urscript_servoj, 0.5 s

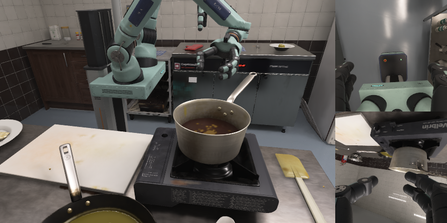R joints -6 34 -10 97 -115 123 0, 512 -515 1149, -35 -87 -35, 94 -33 -11, 55, tips 0 -40 177, 15 38 178, -15 38 178. L joints -42 18 -2 95 -44 97 104, 442 15 1237, 0 0 -100, 0 -100 0, 152, tips 0 92 177, 15 -91 178, -15 -91 178. Torso joints 541. Camera 508 -1233 1356, -19 87 -46, 98 20 -3
servoj([-0.1007, 0.5984, -0.1695, 1.6926, -2.0050, 2.1386, -0.0005]) # right
rq_move(162) # right
set_thumb([0.000, -0.040, 0.177]) # right
set_index([0.015, 0.038, 0.178]) # right
set_middle([-0.015, 0.038, 0.178]) # right
servoj([-0.7313, 0.3067, -0.0377, 1.6536, -0.7764, 1.6987, 1.8184]) # left
rq_move(0) # left
set_thumb([0.000, 0.092, 0.177]) # left
set_index([0.015, -0.091, 0.178]) # left
set_middle([-0.015, -0.091, 0.178]) # left
set_torso([0.541])

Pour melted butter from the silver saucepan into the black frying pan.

servoj([-0.1098, 0.7809, -0.2854, 1.1561, -1.9516, 2.2964, -0.4779]) # right
set_index([0.015, 0.039, 0.178]) # right
servoj([-0.7303, 0.3078, -0.0379, 1.6538, -0.7750, 1.6971, 1.8183]) # left
